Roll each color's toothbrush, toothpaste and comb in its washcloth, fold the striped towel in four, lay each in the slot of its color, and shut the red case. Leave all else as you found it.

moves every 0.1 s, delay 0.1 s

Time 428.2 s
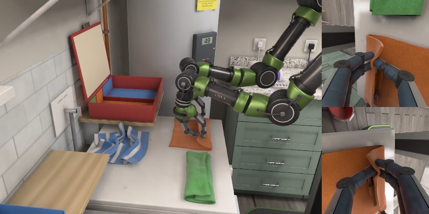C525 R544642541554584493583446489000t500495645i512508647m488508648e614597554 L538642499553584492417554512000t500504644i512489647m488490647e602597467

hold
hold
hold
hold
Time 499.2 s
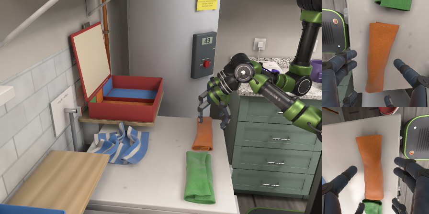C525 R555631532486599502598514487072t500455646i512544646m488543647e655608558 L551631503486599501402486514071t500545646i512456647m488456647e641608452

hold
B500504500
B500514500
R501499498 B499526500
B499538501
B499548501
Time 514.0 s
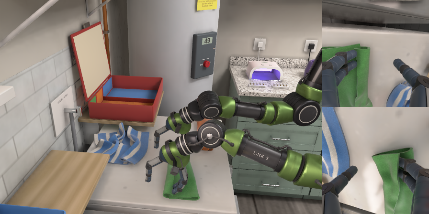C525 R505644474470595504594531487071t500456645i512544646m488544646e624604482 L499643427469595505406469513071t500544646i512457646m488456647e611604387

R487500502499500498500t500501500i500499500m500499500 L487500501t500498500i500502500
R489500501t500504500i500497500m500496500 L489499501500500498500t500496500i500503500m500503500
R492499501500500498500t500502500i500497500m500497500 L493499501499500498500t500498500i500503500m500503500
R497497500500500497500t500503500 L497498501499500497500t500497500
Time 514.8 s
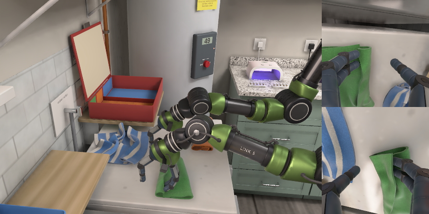C525 R501642475477597503596523487059t500462645i512538647m488538646e616602481 L495642427477597504404476513058t500537645i512463646m488462647e604601389

R508487499500500494500i500495500m500495500 L509487499499500494500m500505500
R507490499500500495500t500503500i500497500m500498500 L508490499t500497500m500503500
Rt500501500m500498500 Lt500499500m500502500
L502498500500500499500
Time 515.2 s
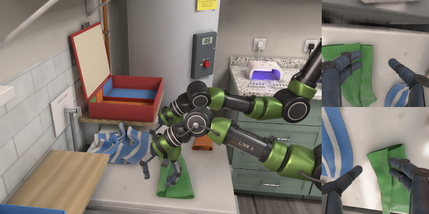C525 R503639475483598502598518487050t500466645i512534647m488534646e615601481 L497639427482598503403481513050t500534645i512466646m488466647e603601390

R501499500
hold
R501499500
hold
hold
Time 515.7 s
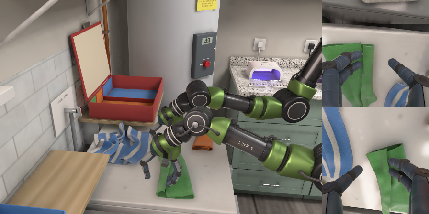C525 R503639475483599503598517487050t500466645i512533647m488533646e614601481 L497639427482598503402482513050t500534645i512466646m488467647e603601390

hold
R505499500500500504500t500501500i500499500 L505499499500500502500t500499500m500501500
R509498500500500507500t500504500i500497500m500497500 L508499499501500504500t500496500i500503500m500504500
R512498500501500509500t500503500 L512499499501500505500t500497500
R512497499501500509500t500505500i500491500m500492500 L512499499501500505500t500495500i500508500m500505500
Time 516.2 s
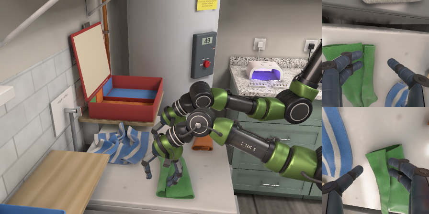C525 R505639475477597503596523487046t500469645i512532647m488531646e620603481 L499639427479598503403479513045t500531645i512468646m488469647e606602389

R511498499501500508500t500505500i500495500m500495500 L512499499500500505500t500495500i500505500m500505500
R511499500501500507500t500505500i500495500m500492500 L510500498500500504500t500495500i500508500m500505500
R510499500501500507500t500505500i500495500m500495500 L510500499500500504500t500495500i500505500m500505500
R509498500501500507500t500505500i500495500m500495500 L510500499501500503500t500495500i500505500m500505500
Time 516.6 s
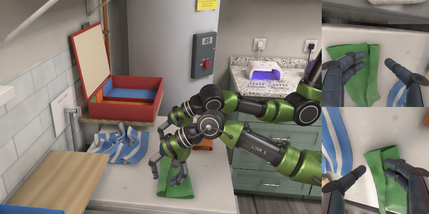C525 R508638475468595504594532487033t500475645i512525647m488523646e627605482 L502639426474596504404474513033t500525645i512476646m488475647e612604387

R509498500501500506500t500505500i500495500m500495500 L511500499500500503500t500495500i500505500m500505500
R508499500501500505500t500505500i500495500m500495500 L510499499500500503500t500496500m500505500
R508499499501500504500t500505500i500495500m500495500 L509499499500500503500t500496500i500505500m500505500
R507500499500500503500t500505500i500495500m500496500 L509500499t500496500i500505500m500505500
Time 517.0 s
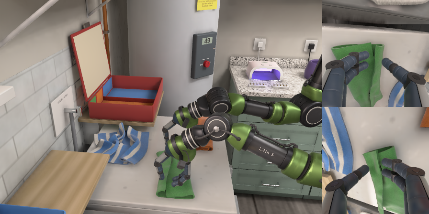C525 R511638475462592505591538488021t500481645i512519647m488518646e633606483 L506639426470595504405470513022t500520645i512481646m488481647e616605385

R506500499500500503500t500502499i500498499m500498499 L508500499t500499500i500501500m500501500
R505500499t500505499i500496499m500496499 L509501499t500496499i500503499m500504499
R505502499t500501500i500499500m500499500 L508501499t500499500i500501500m500501500
R505504500t500503499i500497499m500498499 L509504499t500496499i500503499m500504499
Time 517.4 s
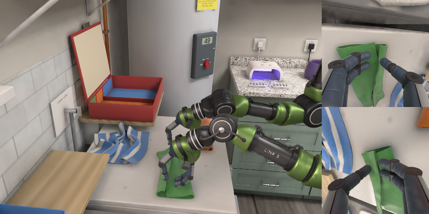C525 R512638474460591505590541488012t500485645i512515646m488514646e635607483 L508639426470595504406469513015t500517645i512484646m488484646e619606384

R504507500t500499500i500501500m500501500 L508507499t500501500i500499500m500501500
R503510500t500503500i500498500m500498500 L508510499t500497499i500502499m500503499
R503511499t500499501i500501501m500501501 L507511499t500500501i500499500m500500501
R502511499t500502500i500498500m500498500 L505511499t500497499i500502500m500502499
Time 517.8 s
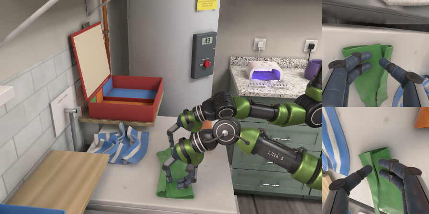C525 R513641474460591505590541488011t500486645i512514646m488514646e637607483 L511642425470595504406470513012t500515645i512485645m488486646e621606383

R502510500t500498501i500500501m500500501 L504509499500500501500t500496499i500503500m500503499
R501509500 L502508500t500501501i500501501m500499500
R501507500 L501507500t500500501i500499500m500501500
R501506500500500499500 L501506500t500502501i500499501m500498501
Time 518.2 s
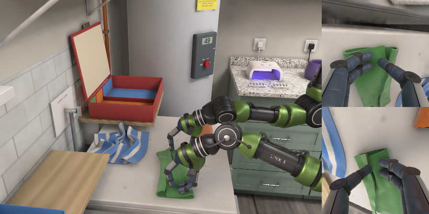C525 R513645474460591505590541488012t500485646i512514647m488514647e637607483 L511645425469595504406469513010t500514645i512486646m488487646e622607383

R501506500 L501506500
R501506500500500498500 L501505500
R500505500500500498500 L501505500
R500504500500500498500 L501504500
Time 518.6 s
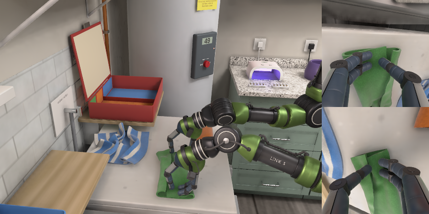C525 R513647474462592505591539488012t500485646i512514647m488514647e636607483 L511647425469595504406469513011t500515645i512486647m488487646e622607383

R500503500
hold
Lm500498501
hold
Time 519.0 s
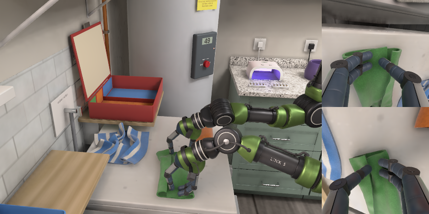C525 R513648474463593505592538488012t500485646i512514647m488514647e636607483 L511648425469595504406469513011t500515645i512486647m488487646e623607383

Ri500500499m500501500
Rt500498500i500502500m500503500 Lt500502500i500497500m500495501
R500500500499500497500i500503500m500504500 L500501499500500498500m500495502
R499500500499500495500t500496500i500506500m500506500 L499501500500500497500t500504500i500495500m500492502
R499500500499500493500t500496499i500506500m500506500 L499501500500500496500i500495500m500492502
R500500500499500493500t500495499i500508500m500508500 L498501500499500496500t500504500i500493500m500491501
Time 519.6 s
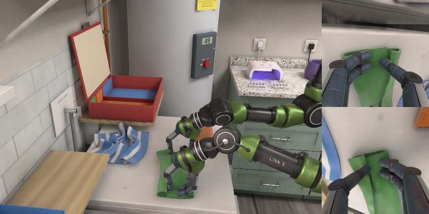C525 R513648474466594504593534487018t500482646i512516646m488516646e633606483 L511648425471596504405471513017t500518645i512484646m488484647e621606383

R500500500499500494500t500495500i500508501m500508501 L499500500499500495500i500493501m500491501
R500500500499500494500t500495500i500509501m500509501 L499500500499500495500t500504500i500492501m500490501
R500500500499500494500t500498501i500508501m500508501 L499501500500500496500i500493501m500491501
R499500500499500494500t500497501i500509501m500510501 L498501499500500496500t500504500i500492501m500490500
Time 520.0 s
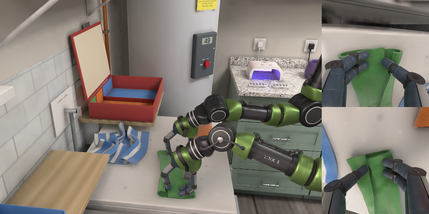C525 R513648474473596503595527487030t500476645i512522646m488522646e629606482 L510648425476597503404476513027t500522645i512478646m488478647e618606384

R500501500499500495500t500498500i500508501 L498501499499500497500i500493501
R500501501500500496500t500496500i500509501m500509501 L499501499499500497500t500504500i500492500m500490500
R500501501500500496500 L499501500499500497500
R501501500500500496500t500495500i500509500m500509500 L499501500500500497500t500505500i500492500m500491500
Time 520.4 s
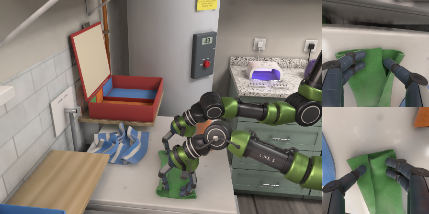C525 R512648474479598502597521487039t500473646i512529646m488529646e626605482 L510648425480598503403480513037t500526645i512473646m488471646e615605385

R501501500i500508500m500508500 L499501500500500497500i500493501m500493501
R501501500500500497500t500495500i500509500m500509500 L499501500500500497500t500505500i500492501m500492501
L499501500t500503500
R501501500499500497500t500495500i500508501m500508501 L499502500499500498500t500504500i500492501m500492501
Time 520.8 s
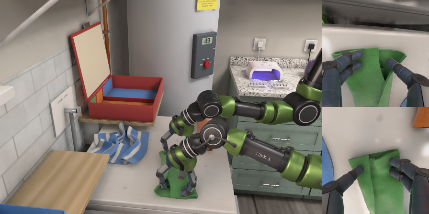C525 R512648474483599502598517487051t500468646i512536646m488536646e624604482 L509648426484599503402484513048t500531645i512467646m488466646e613604386

Ri500507501m500507501 L499502500499500498500
R501501500500500498500t500495500i500508501m500508501 L499502500499500497500t500505500i500492500m500492500
R501502500500500498500t500496500 L499502499i500493500
R501502500500500498500t500494500i500508500m500508500 L499502499500500498500t500505500i500492500m500492500
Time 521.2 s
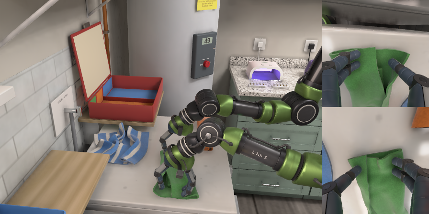C525 R512648474486599501598514487061t500463646i512541647m488541647e623604482 L508648426487599502402487514057t500535645i512462646m488461646e611604387

Rt500496500 L499501499500500498500
R501502500500500498500t500495500i500508500m500508500 L499501500t500505500i500493500m500493500
Ri500506500 L499501500500500499500m500494500
R500501500500500498500t500495500i500507500m500508500 L499502500500500499500t500505500i500493500m500493500
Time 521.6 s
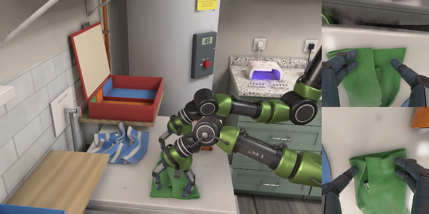C525 R512648474489599501598511487072t500457646i512547646m488546647e621603482 L507648426489599502402489514067t500540645i512456646m488456646e609603388

Rt500496500m500506499 L499502500500500498500t500503500
R501501500500500499500t500494500i500507500m500508499 L499502500t500504500i500494500m500494500
R501502500500500499500 L499501499499500498500t500503500
R501501500500500499500t500494500i500507500m500507500 L499501499t500505500i500494500m500494500
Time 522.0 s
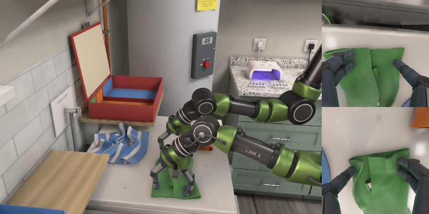C525 R512648474491600501599509486084t500452646i512552646m488553646e620603482 L507648426492600502401491514076t500545645i512452646m488452646e607602388

R501501500500500499500t500496500m500505500 L499501499500500499500i500495501
R501501500500500499500t500495500i500506500m500506500 L499501500500500499500t500505500i500494501m500494500
R501501500500500499500 L499501500
Rt500495500i500505499m500506500 L499502500500500499500t500505500i500495500m500494500
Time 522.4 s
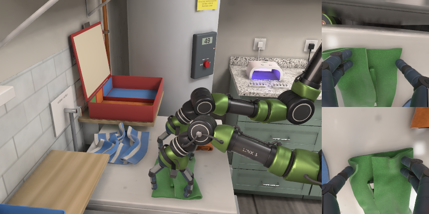C525 R512648474493600501599507486095t500446646i512558646m488558646e619603482 L506648426494600501401494514087t500550645i512446647m488446646e606602389

R501501500500500499500 Lt500503500m500496500
R500501500t500495500i500505500m500506500 L499501500500500499500t500504500i500495499m500495500
R500501500i500504500 L499501500t500503500
R500501500500500500500t500495500i500505500m500505499 Lt500505500i500495500m500495500
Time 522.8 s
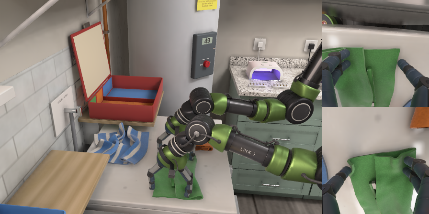C525 R512649474495600501599505486105t500441646i512563646m488563646e618602482 L505649426495600501401495514095t500554646i512442646m488442646e604601389

R501501500500500499500i500503500 L499501499500499500500
Rt500495500i500504500m500505499 L499501499t500505500i500496500m500495500
L499501499500500499500t500503500m500497500
R500501500500500500500t500495500i500504500m500506500 L499501500t500504500i500496500m500496500
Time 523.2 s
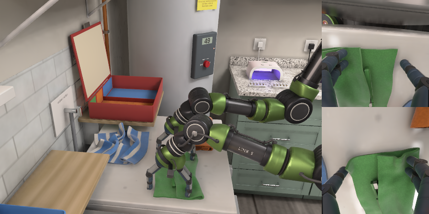C525 R512649474496600501599504486115t500435646i512568646m488567646e617602482 L504649426496600501401496513105t500560646i512438646m488438646e603601390

hold
Rt500495500i500504500m500505500 L499501500500500500500t500504500i500496500m500495500
R501500500499500500500m500504500 L499501500
Rt500496500i500504501m500505500 L499500500t500504500i500496500m500496500
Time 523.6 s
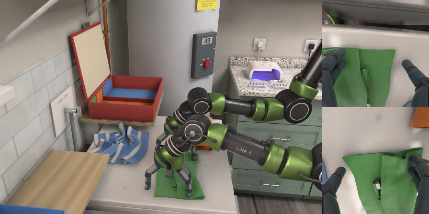C525 R512649474497600500599503486126t500430646i512573645m488573646e617602482 L504649426497600501401497514113t500564646i512434646m488433646e602600390

R500500500500500499500 L499500500t500503500
Ri500500501 L499500500500500500500
R500500500i500498501m500499500 Li500500501m500500499
Ri500497501m500498501 Li500502501m500501500
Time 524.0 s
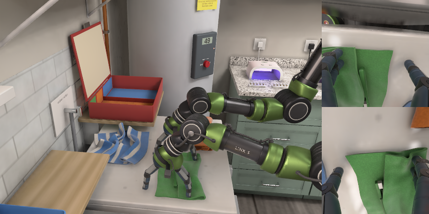C525 R512649475499600500599501486126t500427646i512577646m488577646e616601481 L503649426498600501401498514120t500567646i512430646m488430646e601600390

Ri500496501m500498501 Lm500502500
Ri500496501m500497501 Li500503500m500503500
Ri500496501m500497501 Li500504500m500504501
Ri500496501m500497501
Ri500496501 Li500503500m500503501
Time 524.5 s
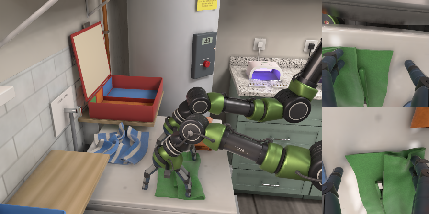C525 R512649475499600500599501486126t500427646i512574646m488574646e616601481 L503649426498600501401498514118t500567646i512432646m488432646e601600390

Rm500497500
hold
Ri500497501 Li500502501
Lm500503501
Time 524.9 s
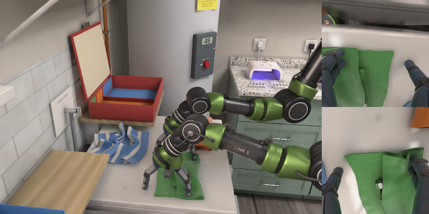C525 R512649475499600500599501486126t500427646i512572647m488572646e616601481 L503649426498600501401498514117t500567646i512434646m488433646e601600390

R501500500i500498501m500498501 Lt500499500i500503501m500502501
R502498500t500504501i500496501m500496501 L501498500t500496501i500505501m500504501
R503496500t500504500i500496500m500496500 L502496500500500500500t500496500i500504500m500504500
R503495500t500502501i500498501m500497501 L503495499t500497501i500503501m500503501
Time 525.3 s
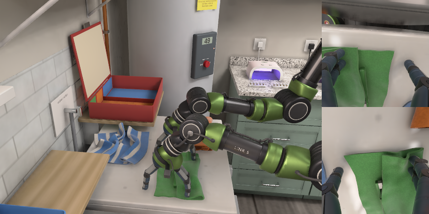C525 R512649475499600500599501486125t500429646i512571647m488571647e616602482 L503649426498600501401498514113t500565646i512436647m488435647e601600390

R503494499500500500500t500504501i500496501m500496501 L503495499t500495501i500504501m500504501
R503495499t500499500i500500499m500499500 L503496499499500499500t500500499i500501500m500501500
R504496499t500503500i500497500m500497500 L503496500t500497500i500503500m500503500
R504498500500500499500t500501499i500499499m500498499 L504497500t500499499m500501499
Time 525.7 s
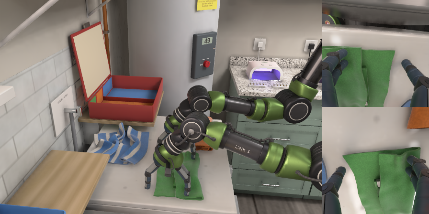C525 R513647474499600500599501486119t500431647i512568647m488567647e617602481 L504647426499600500401499514106t500562646i512439647m488439647e601600390

R504499500t500502499i500496500m500497500 Lt500496499i500504499m500503499
R504499500t500502499i500496500m500496500 L504499499m500503499
R504499499t500503500i500496500m500496500 L504499499500500499500t500495500i500504500m500504500
R504499499t500504500i500496500m500496500 L505500499t500496500i500504500m500505500
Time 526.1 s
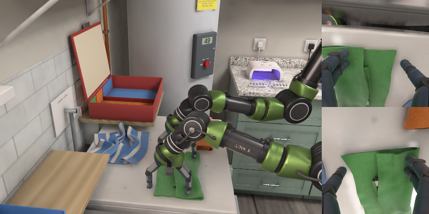C525 R514647474500600500599500486112t500434646i512564647m488563647e617602482 L505647426499600500401499514098t500558645i512443646m488442646e602600390

R504500499t500504500i500496500m500496500 L505500499t500496501m500503501
R504500499499500499500t500504500i500496500m500496500 L505500499t500493501i500506501m500505501
R504500499t500508500i500496500m500496500 L505499500t500495500i500505500m500505500
R504499500t500504500i500496500m500496500 L505499500i500505500m500503500
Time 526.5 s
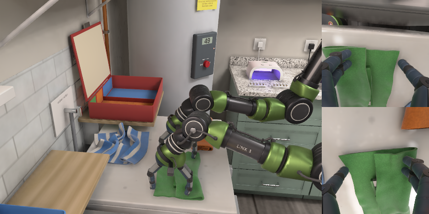C525 R515647474500600500599500486102t500439646i512559647m488558647e618602482 L506647426500600500401500514087t500551646i512448647m488447647e603601390

R504499500t500507500i500496500m500496500 L505499500500500499500t500497500i500504500m500503500
R504500500t500504500i500496500m500496500 L505500499t500496500i500505500m500504500
R504500499i500492500m500496500 L506500499t500495500i500505500
R504500499500500499500t500504500i500496500m500496500 L506500499t500496500i500505500m500504500
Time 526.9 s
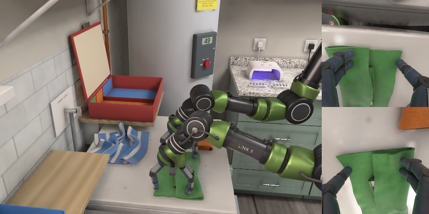C525 R516647474501600499599499486091t500446646i512554647m488553647e619603482 L508647426501600500401501514077t500547646i512454647m488452647e604601390

R504499499i500496500m500496500 L506500499t500495500i500505500m500504500
R505499500t500504500i500496500m500496500 L506500499500500499500m500504500
R505499500500500499500t500504500i500496500m500495500 L506500499t500496500i500504500m500504500
R505500499t500504500i500496500m500495500 L506499499m500504500
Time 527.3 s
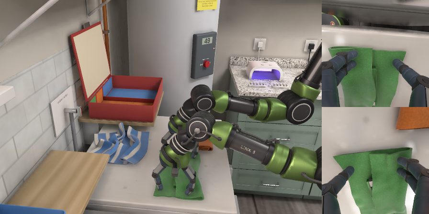C525 R517647474502600499599498486082t500450646i512548647m488549647e619603482 L510647425502600500401502514068t500542646i512459647m488456647e605602389

R505500499t500504500i500496500m500495500 L507499499500500499500t500498500i500503500m500505500
R505500499500500499500t500504500i500495500m500495500 L507500499i500501500m500500499
R505500499500500498500t500504500i500495500m500495500 L507500499500500498500t500495499i500504499m500503499
R505500499t500504500i500495500m500495500 L508501499499500498500t500498500i500501500m500503500
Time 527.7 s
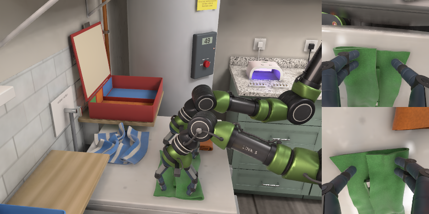C525 R519647474503600499599497486071t500455646i512543647m488543647e620603482 L512647425503600500401503514062t500540646i512461647m488459647e606602389

R506501499500500498500t500504500i500495500m500495500 L508501499499500498500t500497500i500503500
R507501499500500498500t500505500i500496500 L509501499499500498500t500501500i500500501
R508500499t500501500i500499500m500499500 L510500498500500498500
R508500499t500505499i500496499m500496499 L510499498i500499500
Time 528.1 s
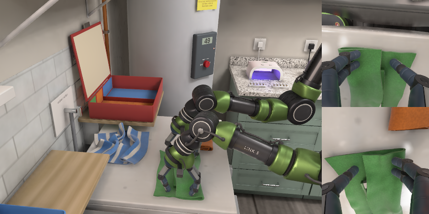C525 R521648473505600499599495486061t500460646i512538647m488538647e620603482 L514648425506600499401506513057t500537645i512463647m488462647e608603388

R508500499t500500499i500499500m500499500 L510499498
R509500499t500504500i500497500m500497500 L510500499
R509499499t500500501i500501500m500501500 L511500499
R510499499 L511500499
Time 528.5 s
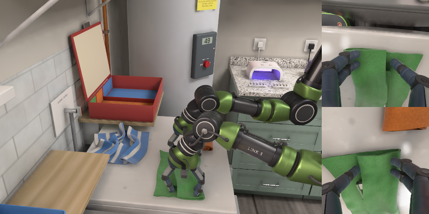C525 R523648473506600499599494486057t500462645i512536647m488536647e623604482 L518648424506600499401506514058t500538645i512463647m488463647e610603387

R511499498t500499500i500501500m500501500 L511499499
R512500498 L512499498
R511499498 L512499498
R512499499 L512500498
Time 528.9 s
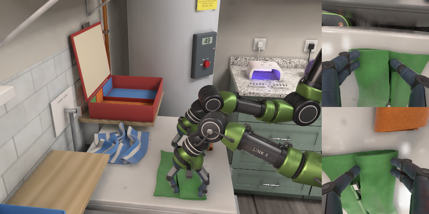C525 R527648472506600499599494486058t500462646i512537646m488537646e626605482 L521648424506600499401506514058t500538645i512463647m488463647e614605386

R512500499 L512500499
R513500499 L513500498
R514500498 L513499498
R515499498 L513499498
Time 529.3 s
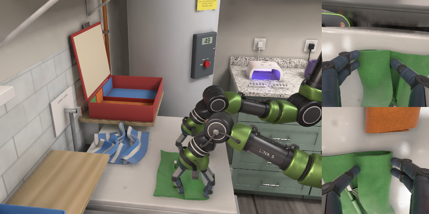C525 R531648472506600499599494486058t500462646i512537647m488537646e630606482 L525648423506600499401506514058t500538645i512463647m488463647e617605385

R515499498 L514500498
R515499498 L514500498
R514500498 L513499498
R510500498 L510499499
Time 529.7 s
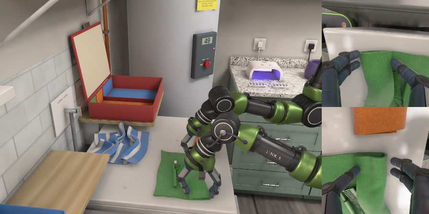C525 R536648471506600499599494486058t500462646i512537647m488537646e635607483 L530648423506600499401506513058t500538645i512463647m488463647e621606383

hold
L502500500
hold
hold
